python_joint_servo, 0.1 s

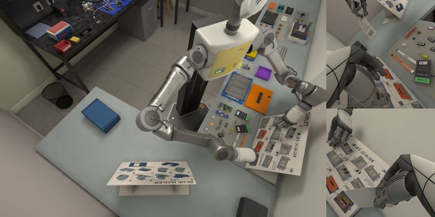R joints 61 73 -83 119 33 -2 44, 612 -144 245, 24 42 -88, 46 75 48, 0, tips 19 47 123, 20 57 123, 7 49 67, -11 46 60. L joints 26 39 -16 129 69 -93 -9, 520 180 203, -2 1 -100, -37 93 2, 38, tips 14 -24 134, 26 -77 136, 7 -77 135, -11 -43 72. Torso joints 810. Base. Camera 594 -622 1092, -44 20 -87, 41 91 0
right.servo_j([1.060, 1.281, -1.453, 2.069, 0.576, -0.032, 0.767])
right.gripper.move(0.000)
right.move_thumb(0.019, 0.047, 0.123)
right.move_index(0.020, 0.057, 0.123)
right.move_middle(0.007, 0.049, 0.067)
right.move_ring(-0.011, 0.046, 0.060)
left.servo_j([0.454, 0.688, -0.282, 2.259, 1.210, -1.615, -0.163])
left.gripper.move(0.038)
left.move_thumb(0.014, -0.024, 0.134)
left.move_index(0.026, -0.077, 0.136)
left.move_middle(0.007, -0.077, 0.135)
left.move_ring(-0.011, -0.043, 0.072)
torso.move(0.810)
base.move(0.000, 0.000, 0.000)

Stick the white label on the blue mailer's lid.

right.servo_j([1.251, 1.300, -1.713, 2.025, 0.586, 0.238, 0.738])
right.move_thumb(0.021, 0.067, 0.112)
right.move_index(0.024, 0.039, 0.111)
right.move_middle(0.007, 0.048, 0.068)
right.move_ring(-0.011, 0.045, 0.061)
left.move_thumb(0.014, -0.023, 0.134)
left.move_index(0.026, -0.078, 0.136)
